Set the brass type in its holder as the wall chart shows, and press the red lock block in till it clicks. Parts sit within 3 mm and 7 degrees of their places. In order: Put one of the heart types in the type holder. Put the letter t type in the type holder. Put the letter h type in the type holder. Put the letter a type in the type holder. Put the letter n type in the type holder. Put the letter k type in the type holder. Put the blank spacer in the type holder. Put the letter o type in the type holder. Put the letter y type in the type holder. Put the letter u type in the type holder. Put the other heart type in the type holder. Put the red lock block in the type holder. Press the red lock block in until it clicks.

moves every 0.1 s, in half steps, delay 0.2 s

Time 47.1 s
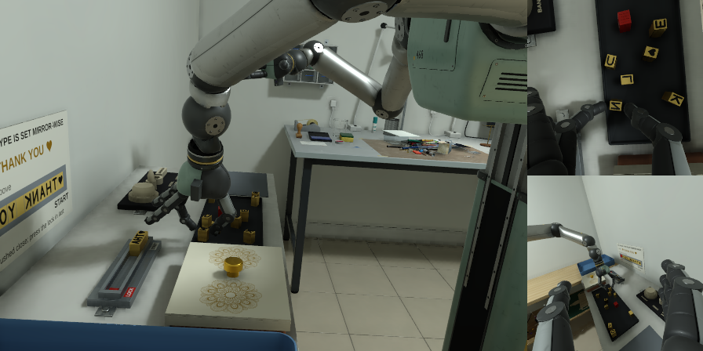C516 R497506528456507411412513545126t500425645i523574647m500574647r477574647e601527585 L475578435495594534598511485025t500522645i523397629m500480647r477404635e520477358

L502500498t500496501m500506500
Lt500496501m500506500
Lt500499500m500502499
Lt500497498i500501501m500506497r500496496
L502498498t500494497i500503503m500511495r500499499
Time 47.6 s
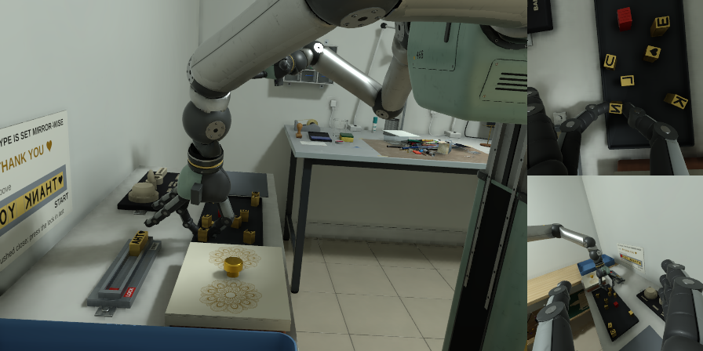C516 R497506528456507411412513545126t500425645i523574647m500574647r477574647e600527585 L475578435495594534598511485015t500518646i523397629m500485648r477402633e520478358

L502492498t500492496i500507506m500513494r500502502
L502482498t500492497i500508506m500512495r500505503
L502470498t500492497i500507506r500505503
L502462498i500506505r500505503
L493460491i500507504r500507504
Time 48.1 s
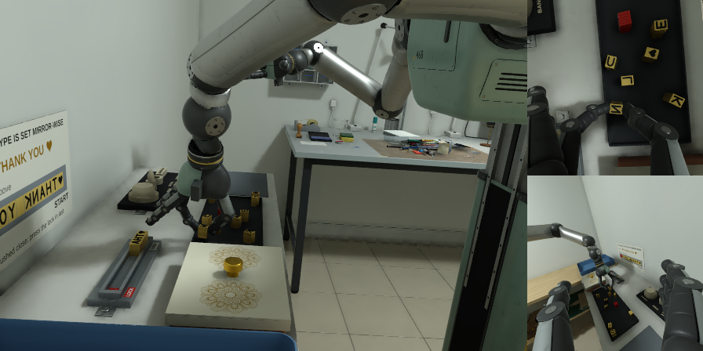C516 R497506528456507411412513545126t500425645i523574647m500574647r477574647e600527585 L475575435495594534598511485013t500518644i523406636m500487646r477408637e520476357

L482462478500496500500
L461470456500492500500i500502501r500507504
L445478437500488500500r500507504e507484489
L434492426500486500500r500507504e504492496
L430500423500486500500
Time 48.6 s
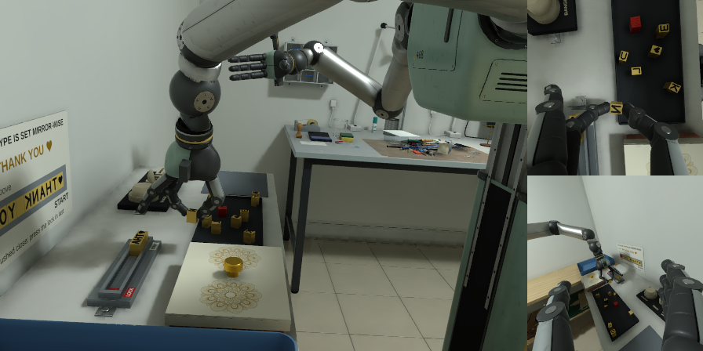C516 R497506528456507411412513545126t500425645i523574647m500574647r477574647e600528585 L467567427493594534599511491013t500518644i523416643m500487646r477417642e522471354

L434506426500486500500
L448510439500488500500
L466508461498492502500
L484506480498496502500
L495504492
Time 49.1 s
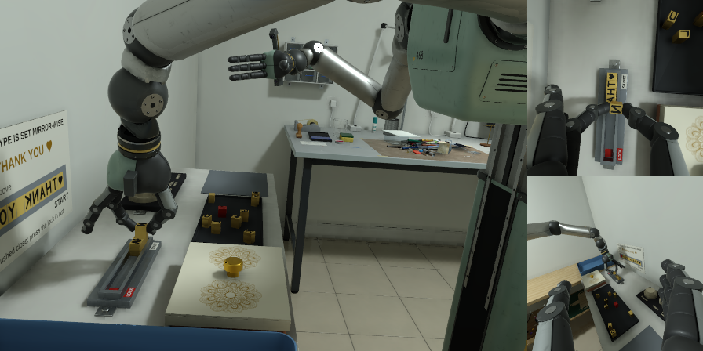C516 R497506528456507411412513545126t500425645i523574647m500574647r477574647e600527585 L451568409489594533599510502013t500518644i523416643m500487646r477421645e522473355

L502502498
L504502500
hold
hold
hold
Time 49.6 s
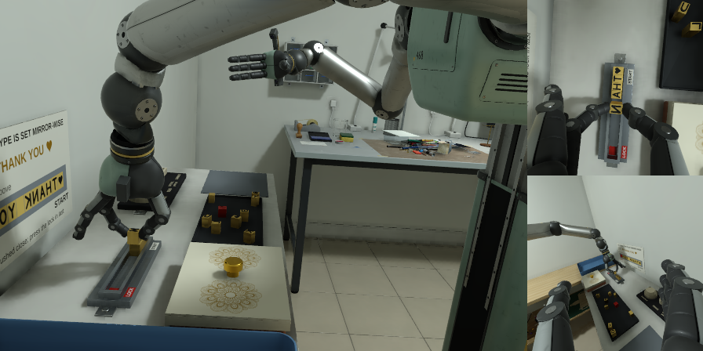C516 R497506528456507411412513545126t500425645i523574647m500574647r477574647e600527585 L450569408489594532599511502013t500518644i523416643m500487646r477422645e522473355

L502498498
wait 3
L500504500502500498500
L498510502502498496500
L498514502
L500514500
L502516500502500500500
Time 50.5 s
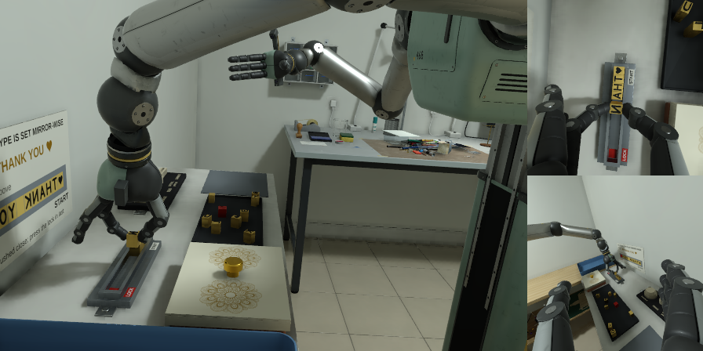C516 R497506528456507411412513545126t500425645i523574647m500574647r477574647e600527585 L450572409491594533600509503013t500518644i523416643m500487646r477422645e520475357

L504514500
L502512500
L500508498
L502506500
L502504500e495500507
